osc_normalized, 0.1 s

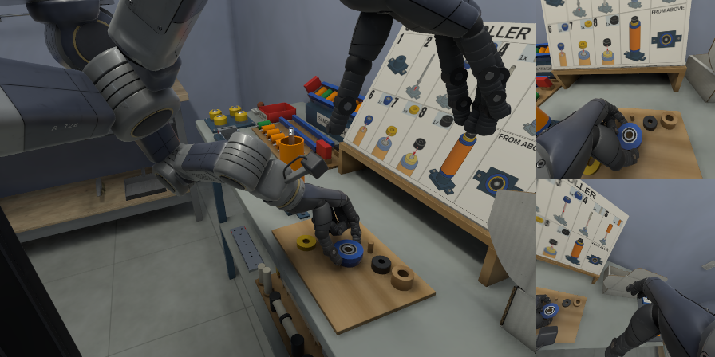R 491 -57 307, 0 0 -100, 100 0 0, 96, tips 15 -12 123, 21 106 124, 4 106 125, -13 107 122, -28 104 102. L 481 89 32, 35 -32 -88, -67 -74 1, 29, tips 15 -15 124, 15 -75 125, 6 -44 74, -10 -40 65, -21 -39 59. Base. Camera 379 -351 412, -4 88 -48, 100 1 -7

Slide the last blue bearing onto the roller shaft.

[0.000, 0.000, 0.000, 0.000, 0.000, 0.000, -1.00, 0.000, 0.000, 0.000, 0.000, 0.000, 0.000, 0.000, 0.000, 0.000, 0.000, 0.000, 0.000, 0.000, 0.000, 0.000, -0.005, 0.010, 0.032, -0.001, 0.001, -0.007, 0.72, 0.001, -0.019, -0.006, 0.004, 0.014, -0.004, 0.000, 0.000, 0.000, 0.000, 0.000, 0.000, 0.000, 0.000, 0.000, 0.000, 0.000, 0.000]
